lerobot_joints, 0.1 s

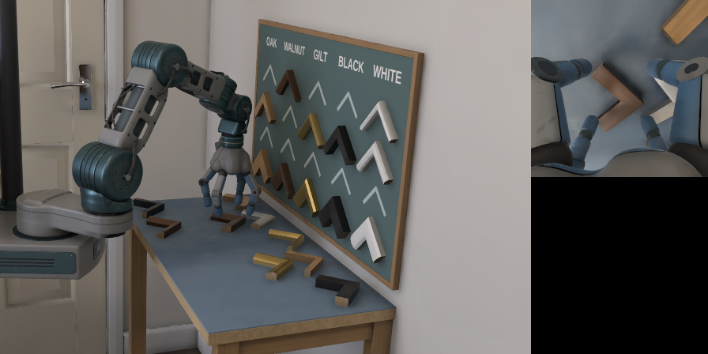R joints 29 -76 26 97 -1 57 75, 479 220 46, -1 0 -100, 89 -45 -1, 99, tips 0 -59 158, 59 0 158, 0 59 158, -58 0 158. Torso joints 461. Base. Camera 406 -1628 641, 9 96 -27, 100 -7 5
{"j1.pos": 29.2, "j2.pos": -76.4, "j3.pos": 26.2, "j4.pos": 96.6, "j5.pos": -1.0, "j6.pos": 57.4, "j7.pos": 75.0, "grip.pos": 62, "thumb_x.pos": 0.0, "thumb_y.pos": -58.9, "thumb_z.pos": 157.7, "index_x.pos": 58.7, "index_y.pos": 0.0, "index_z.pos": 157.5, "middle_x.pos": 0.0, "middle_y.pos": 59.0, "middle_z.pos": 157.8, "ring_x.pos": -58.4, "ring_y.pos": 0.0, "ring_z.pos": 157.5, "t1.pos": 460.9, "forward.pos": 0.0, "left.pos": 0.0, "turn_left.pos": 0.0}

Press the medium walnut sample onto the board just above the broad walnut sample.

{"j1.pos": 29.3, "j2.pos": -76.7, "j3.pos": 27.7, "j4.pos": 97.6, "j5.pos": -1.0, "j6.pos": 54.9, "j7.pos": 75.5, "grip.pos": 61, "thumb_x.pos": 0.0, "thumb_y.pos": -58.7, "thumb_z.pos": 157.6, "index_x.pos": 59.0, "index_y.pos": 0.0, "index_z.pos": 157.6, "middle_x.pos": 0.0, "middle_y.pos": 58.7, "middle_z.pos": 157.8, "ring_x.pos": -58.0, "ring_y.pos": 0.0, "ring_z.pos": 157.1, "t1.pos": 460.9, "forward.pos": 0.1, "left.pos": 0.0, "turn_left.pos": 0.0}
